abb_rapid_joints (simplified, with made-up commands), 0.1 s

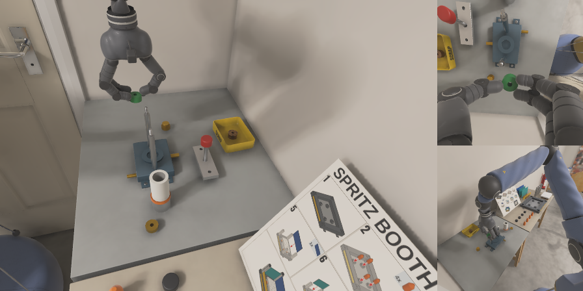R joints -15 129 23 125 -69 31 3, 571 -442 183, 1 0 -100, -78 62 -1, 20, tips 0 -24 158, 15 19 160, -15 17 160. Torso joints 513. Base. Camera 168 -924 578, 65 35 -68, 54 -84 8
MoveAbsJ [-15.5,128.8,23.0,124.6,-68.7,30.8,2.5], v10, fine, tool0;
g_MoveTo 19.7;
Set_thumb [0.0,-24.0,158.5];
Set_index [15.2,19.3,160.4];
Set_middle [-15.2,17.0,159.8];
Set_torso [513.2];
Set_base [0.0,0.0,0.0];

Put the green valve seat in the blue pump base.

MoveAbsJ [-10.8,128.7,17.6,124.0,-69.3,31.9,4.4], v300, fine, tool0;
g_MoveTo 4.7;
Set_thumb [0.0,-20.2,156.6];
Set_index [15.2,14.3,158.0];
Set_middle [-15.2,15.0,159.4];
Set_torso [514.1];
Set_base [0.1,0.1,0.0];
